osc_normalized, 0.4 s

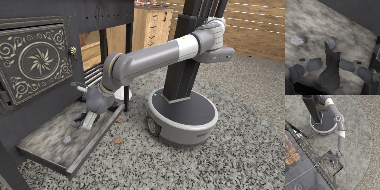R 256 -797 59, -36 -39 -85, -90 39 20, 32, tips 0 -32 158, 30 94 176, 0 24 161, -30 94 176. Camera 739 -823 470, -73 41 -54, 43 90 10

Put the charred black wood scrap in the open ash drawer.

[0.030, -0.027, -0.215, 0.000, -0.001, 0.045, 0.77, 0.000, -0.031, 0.013, 0.000, -0.012, 0.006, 0.000, 0.050, 0.031, 0.000, -0.012, 0.006]
